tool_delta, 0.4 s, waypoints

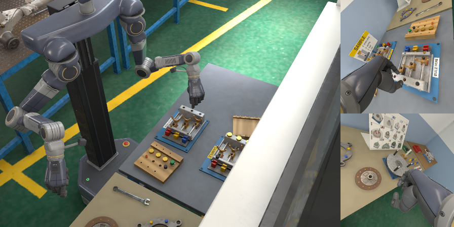R -414 1137 724, 0 100 0, 8 0 -100, 10, tips 18 29 106, 18 65 108, 6 43 74, -10 40 66, -21 39 59. L 93 1240 1292, -3 100 0, -19 -1 98, 10, tips 15 -29 124, 15 -65 125, 7 -43 71, -10 -40 63, -22 -39 57. Base. Camera 1358, -1 71 70, 100 2 0

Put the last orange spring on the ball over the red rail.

R500500500500500500501t500500500i500500500m500500500r500500500l501500500 L500499498500500500499t500501500i500501500m499499503r500500503l500500502 B500500500
